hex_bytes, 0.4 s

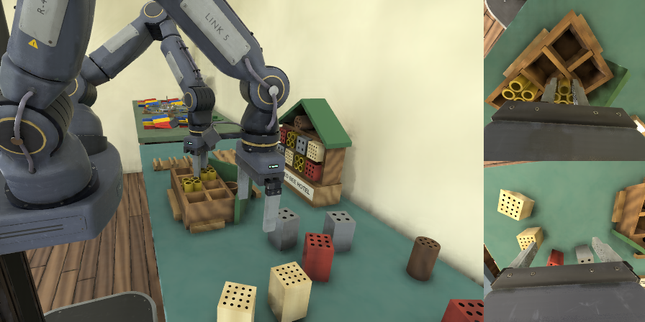R 36 265 456, 0 100 0, -37 0 93, 110. L -115 336 791, 0 100 0, 40 0 92, 30. Base. Camera 1201, 2 35 94, 100 -4 0

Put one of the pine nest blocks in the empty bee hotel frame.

800800800800800800000805803764800800800A7A800800800
